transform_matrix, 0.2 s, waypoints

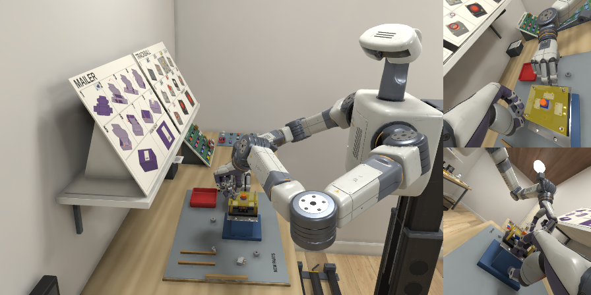R 468 -66 935, -1 59 -81, -4 81 59, 28, tips 15 25 124, 24 68 125, 6 68 125, -10 40 66, -22 39 59. L 511 60 1012, 0 0 -100, -70 71 0, 12, tips 15 -32 124, 25 -59 126, 6 -60 125, -10 -41 57, -22 -41 51. Base. Camera 471 1118 1579, 6 -93 -36, -100 -8 2
right matrix: -0.999 -0.039 -0.012 0.468 -0.038 0.807 0.590 -0.066 -0.013 0.590 -0.808 0.935; gripper: 0.028; thumb: 0.015 0.025 0.124; index: 0.024 0.068 0.125; middle: 0.006 0.068 0.125; ring: -0.010 0.040 0.066; little: -0.022 0.039 0.059
left matrix: -0.710 -0.704 0.003 0.511 -0.704 0.710 -0.003 0.060 0.000 -0.004 -1.000 1.012; gripper: 0.012; thumb: 0.015 -0.032 0.124; index: 0.025 -0.059 0.126; middle: 0.006 -0.060 0.125; ring: -0.010 -0.041 0.057; little: -0.022 -0.041 0.051
base: 0.000 0.000 0.000

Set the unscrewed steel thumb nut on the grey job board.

right matrix: -0.999 -0.030 -0.019 0.469 -0.035 0.821 0.570 -0.068 -0.002 0.571 -0.821 0.923; gripper: 0.013; middle: 0.005 0.055 0.122
left matrix: -0.769 -0.640 0.002 0.538 -0.640 0.769 -0.003 0.061 0.000 -0.004 -1.000 1.013; gripper: 0.000; thumb: 0.016 -0.043 0.121; index: 0.023 -0.052 0.123; middle: 0.006 -0.057 0.124; ring: -0.010 -0.043 0.056; little: -0.022 -0.042 0.051
